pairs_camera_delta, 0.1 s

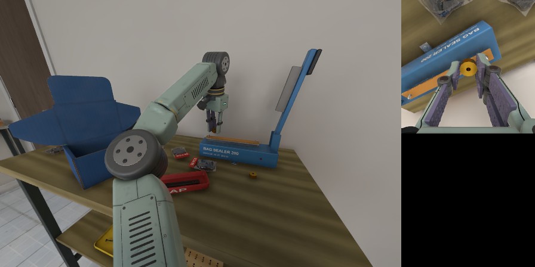R 62 -24 571, 5 82 57, -68 -39 62, 24. Base. Camera 1387, 0 -94 -35

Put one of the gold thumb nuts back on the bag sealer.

position x=-16 y=-5 z=+31 rotation rx=-4.8 ry=-6.2 rz=-4.4 grip=-8 | base forward=+0 left=+0 turn_left=+0.0
